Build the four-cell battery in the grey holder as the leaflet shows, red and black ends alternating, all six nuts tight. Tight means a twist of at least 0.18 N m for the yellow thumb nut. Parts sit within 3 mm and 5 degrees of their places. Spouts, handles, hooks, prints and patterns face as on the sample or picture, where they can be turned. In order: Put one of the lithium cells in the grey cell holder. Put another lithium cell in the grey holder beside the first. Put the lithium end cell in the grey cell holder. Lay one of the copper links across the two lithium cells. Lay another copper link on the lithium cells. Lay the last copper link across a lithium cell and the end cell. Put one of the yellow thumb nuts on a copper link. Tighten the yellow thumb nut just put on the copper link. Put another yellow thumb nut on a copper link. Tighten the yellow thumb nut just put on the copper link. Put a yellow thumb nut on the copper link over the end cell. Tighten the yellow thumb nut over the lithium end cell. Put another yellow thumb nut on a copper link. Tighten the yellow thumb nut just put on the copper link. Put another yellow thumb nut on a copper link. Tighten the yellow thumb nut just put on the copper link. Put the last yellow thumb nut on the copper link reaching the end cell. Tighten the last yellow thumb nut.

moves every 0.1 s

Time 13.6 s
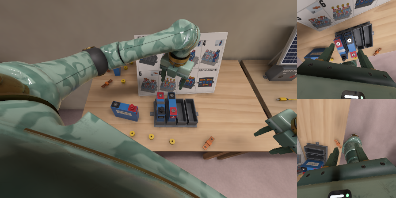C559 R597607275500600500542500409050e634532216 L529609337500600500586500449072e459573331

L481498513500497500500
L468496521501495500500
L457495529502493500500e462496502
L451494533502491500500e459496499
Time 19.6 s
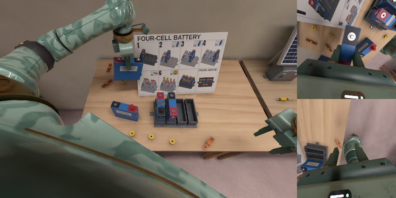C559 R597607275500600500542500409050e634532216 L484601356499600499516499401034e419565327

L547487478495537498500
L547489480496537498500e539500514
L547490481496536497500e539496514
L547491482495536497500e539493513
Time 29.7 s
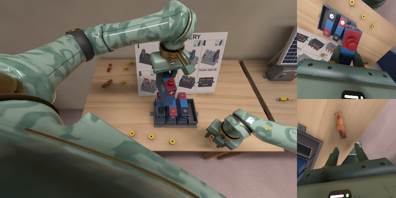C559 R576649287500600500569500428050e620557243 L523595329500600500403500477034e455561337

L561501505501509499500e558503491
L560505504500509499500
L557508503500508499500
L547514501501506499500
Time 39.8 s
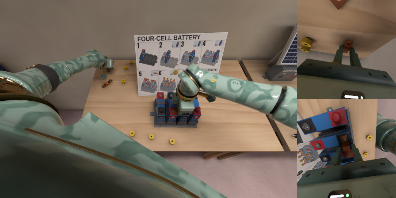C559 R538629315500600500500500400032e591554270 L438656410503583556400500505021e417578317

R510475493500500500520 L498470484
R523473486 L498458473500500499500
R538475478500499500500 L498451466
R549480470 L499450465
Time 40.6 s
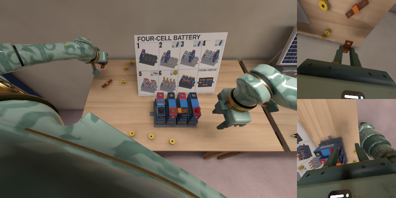C558 R571613295500600501502501400052e622541246 L442627389502583555400505497021e393555310

R557493464499499500500 L549493472494477492500
R558492464 L553492469493474494500
R558493465499499500500 L553493468492473496500
R558493465499498500500 L553493468491472499500
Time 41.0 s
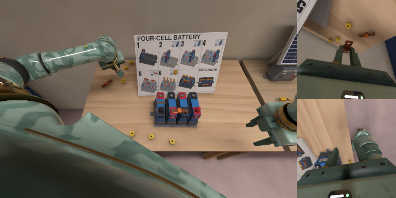C558 R596609281499600500503501400052e633536221 L463624376492588546409512461021e405571314

R557493465 L552493467491471502500
R553493467 L551492467492472504500
R544494472500499499500 L552491467494472505500e564499529
R531497480 L552490468495473506500e560468541
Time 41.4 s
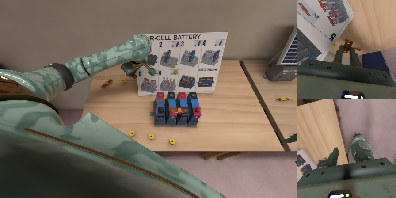C558 R618607267499600501505501400052e635534199 L485621362473592528432503426021e432580324

R518498489 L550490468496472507500e562448543
R508499496499500500500 L549490468498472508500e568442534
L549490467500472509500e573448519
L550490466502472508500e574461504
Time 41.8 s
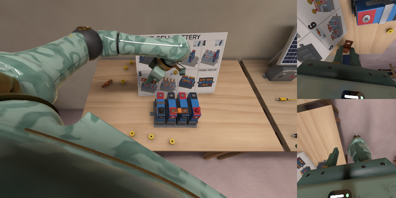C559 R623606264499600500506500400052e635533195 L506617348453588511467494406021e461558338

L547495469505475507500
L540504474506480505500
L528512482504486502500
L515516490502493500500
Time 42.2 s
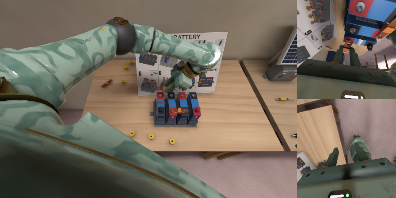C558 R623606264500600500506500400052e634533195 L523619337444583500498499400021e484553333

L505514496501497500500
hold
hold
hold
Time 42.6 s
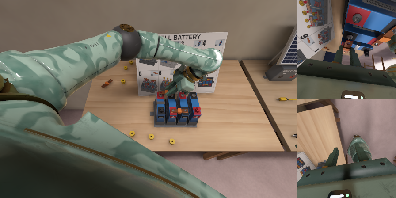C559 R623606264500600500506500400052e635533195 L525622336444583500500500400021e487555331

L500504499501501500500
L500509499
L499510499
L499509500
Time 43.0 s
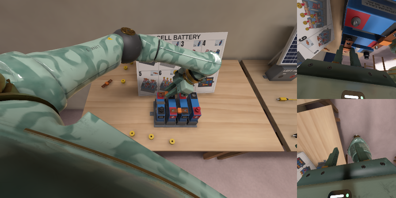C558 R623606264500600500506500400052e634533195 L525625336444583501500501400021e487557330

L500508500
L500506499
L500503500
hold
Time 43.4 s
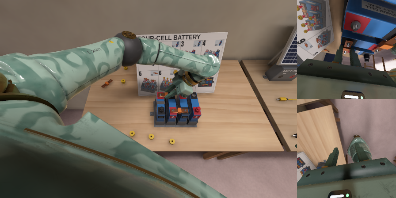C558 R623606264500600500506500400052e635533195 L525627336444583501500501400021e488559329

hold
L500500500
hold
hold
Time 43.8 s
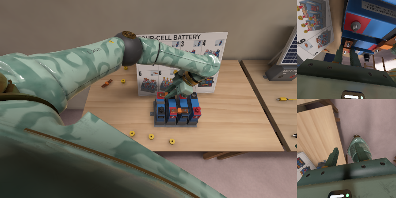C558 R623606264500600500506500400052e635533195 L525627336444583501500501400021e488559329

hold
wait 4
L500500500500500500510
hold
hold
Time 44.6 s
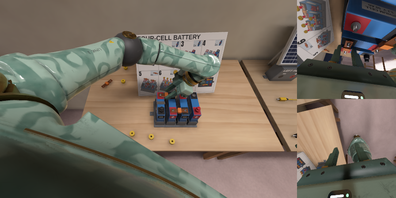C559 R623606264500600500506500400052e635533195 L525627336444583501500501400031e488559329

L498494500
L496485500
L488481504502498499500
L477482510503495497519
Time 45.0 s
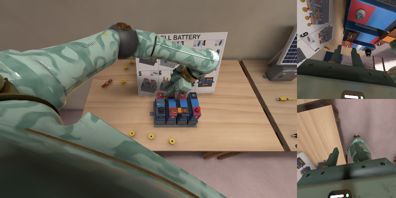C558 R623606264499600500506500400052e634533195 L522622337445584501501503400031e484555332

L464488516504491495500
L452497521506488493500
L445505523508486490500e428504513
L443510523508485489500
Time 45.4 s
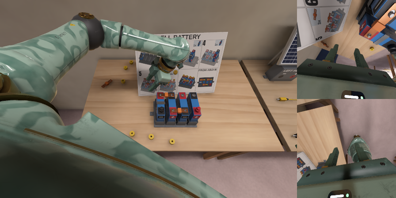C559 R623606264499600500506500400052e635533195 L501621346456590501521511403050e460552340

L444513524507484488500
L446514524506484487500
L446515524505484487500
L446515525504484487500
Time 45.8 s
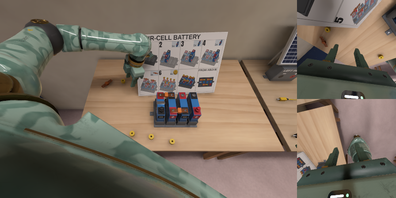C559 R623606264499600500506500400052e635533195 L478627356474597500546512412050e429555335

L447516526504485487500
L447516527503486487500
L447518527502487488500
L448520527502487489500
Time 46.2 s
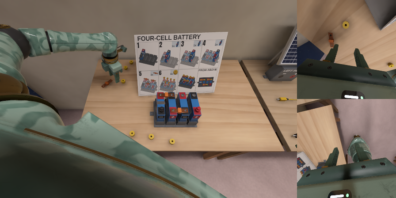C558 R623606264500600500506500400052e635533195 L455635368493600500565505424050e409553326

L453523524502488492500
L461527520501490495500
L474527513500493497500
R500500500 L488524506500496498500
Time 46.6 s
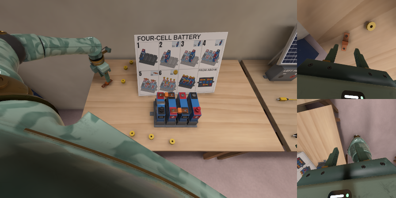C559 R623606264500600500506500400052e635533195 L440646376500600500575500433050e406555323

L497516501
L501507499
hold
hold
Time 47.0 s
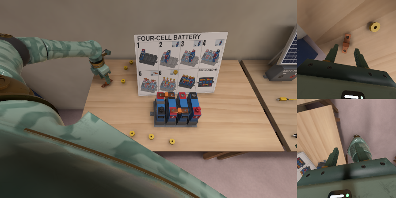C558 R623606264500600500506500400052e635533195 L440649376501600500575500434050e407557323

L500501500
L499508500500499501500
L499516500
L499519500500499500500
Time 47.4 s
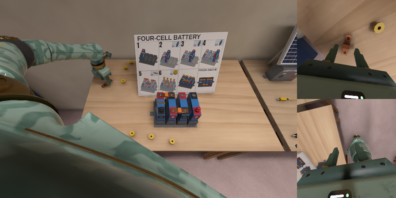C558 R623606264500600500506500400052e635533195 L440654376500600500576500435050e409559323

L500516500
L500509500
L500503500
hold
